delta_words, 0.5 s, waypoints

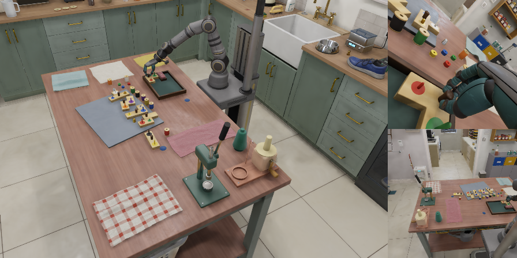R -265 1037 1758, -13 99 -9, -96 -15 -24, 8, tips 13 28 104, 20 51 105, 4 47 105. Base. Camera 1084, 2 65 76, 100 -4 0

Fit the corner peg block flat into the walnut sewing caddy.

R left 1 up 13 near 2 open 17t500492500i500507500m500511500
